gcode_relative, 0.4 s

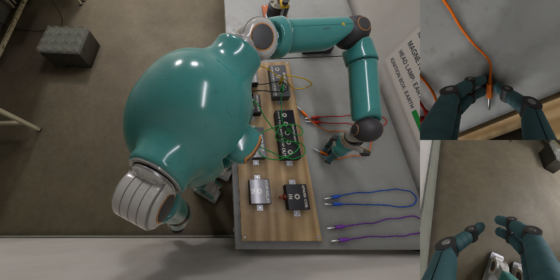R -128 -315 360, -67 7 -74, -38 82 43, 17, tips 0 -18 145, 12 16 146, -12 16 146. L 440 219 797, 0 0 -100, -2 -100 0, 11, tips 0 14 145, 12 -14 147, -12 -14 147. Base. Camera 193 -199 1580, -22 29 -93, 86 50 -5

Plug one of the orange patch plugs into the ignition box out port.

T1 G91 G1 X0.0 Y0.0 Z0.0 A0.0 B0.0 C0.0 S16.7
T2 G91 G1 X0.2 Y-0.5 Z-4.5 A0.0 B0.0 C0.0 S0.0
T2 M100 (index) 0.0 0.7 0.2
T2 M100 (middle) 0.0 -1.4 0.1
